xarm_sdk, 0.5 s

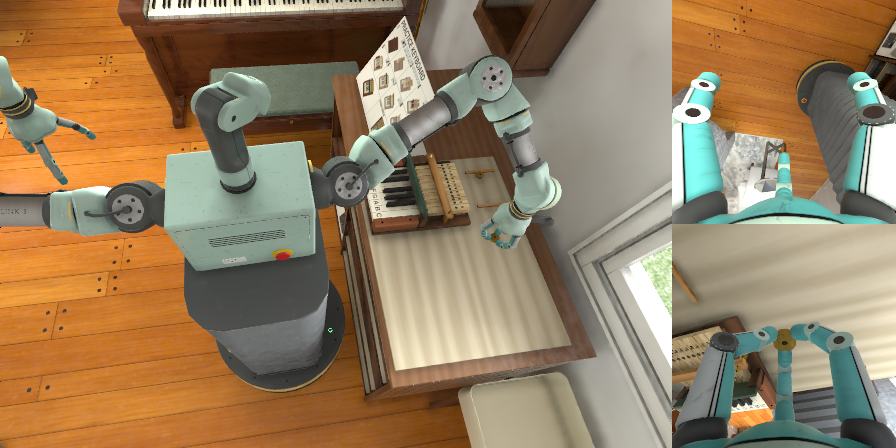R -37 -659 143, 0 -1 -100, -67 74 -1, 19, tips 0 -17 145, 17 7 145, -15 10 145. L 290 453 300, 0 0 -100, 64 -77 0, 142, tips 0 82 147, 71 -41 147, -71 -41 147. Base. Camera -415 -82 1082, 46 -13 -88, -18 -98 5
right.set_servo_cartesian([-37.5, -659.1, 143.2, -179.7, -0.5, -137.6])
right.set_gripper_position(116)
right.move_thumb(0.0, -16.9, 144.7)
right.move_index(16.6, 7.4, 145.2)
right.move_middle(-15.2, 10.0, 144.8)
left.set_servo_cartesian([289.6, 453.3, 300.0, -179.9, 0.2, 40.1])
left.set_gripper_position(850)
left.move_thumb(0.0, 82.0, 146.6)
left.move_index(71.1, -41.0, 146.5)
left.move_middle(-71.1, -41.0, 146.5)
base.move(0.0, 0.0, 0.0)

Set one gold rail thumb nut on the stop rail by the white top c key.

right.set_servo_cartesian([71.5, -594.1, 140.5, -180.0, -0.1, -123.4])
right.set_gripper_position(27)
right.move_thumb(0.0, 5.7, 131.1)
right.move_index(-13.0, -8.9, 124.1)
right.move_middle(13.5, -7.2, 123.2)
left.set_servo_cartesian([289.1, 453.2, 300.3, -180.0, 0.2, 40.1])
base.move(-0.1, 0.0, 0.0)
